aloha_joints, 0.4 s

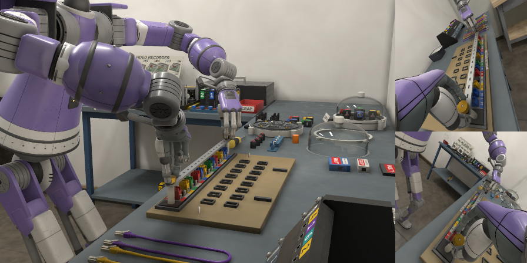R joints 105 61 -105 92 130 -62 -87, 434 -226 88, -1 6 -100, -18 98 6, 29, tips 15 25 124, 23 69 125, 6 69 125, -10 40 66. L joints 111 72 -114 111 104 -32 -35, 436 226 85, 2 -4 -100, -51 86 -5, 29, tips 15 -24 125, 23 -68 125, 6 -68 125, -10 -40 66. Torso joints 471. Base. Camera 797 -1075 384, -32 92 -21, 94 33 0
[1.946, 1.262, -1.997, 1.939, 1.821, -0.553, -0.611, 0.30, 0.015, -0.024, 0.125, 0.023, -0.068, 0.125, 0.006, -0.068, 0.125, -0.010, -0.040, 0.066, 1.841, 1.072, -1.832, 1.605, 2.264, -1.074, -1.526, 0.30, 0.015, 0.025, 0.124, 0.023, 0.069, 0.125, 0.006, 0.069, 0.125, -0.010, 0.040, 0.066, 0.471, 0.000, 0.000, 0.000]

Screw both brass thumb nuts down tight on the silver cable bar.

[1.843, 1.318, -1.907, 2.148, 0.954, -0.588, 0.532, 0.30, 0.016, -0.024, 0.125, 0.023, -0.068, 0.125, 0.006, -0.068, 0.125, -0.010, -0.040, 0.066, 1.855, 0.902, -1.843, 1.421, 2.277, -1.379, -1.878, 0.30, 0.015, 0.025, 0.124, 0.023, 0.069, 0.125, 0.006, 0.068, 0.125, -0.010, 0.040, 0.066, 0.471, 0.000, 0.000, 0.000]
